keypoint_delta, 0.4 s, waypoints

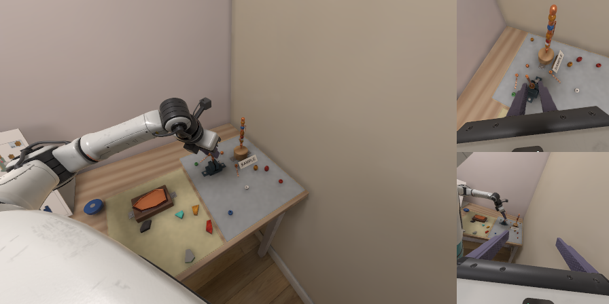R 393 32 -53, -27 34 90, 89 -26 37, 128. L -61 417 448, 22 86 45, 90 0 -44, 29. Base. Head 28 43. Camera 520, 0 68 74, 100 0 0

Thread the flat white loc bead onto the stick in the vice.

R500500500 L531501447511501488507501500 B500500500
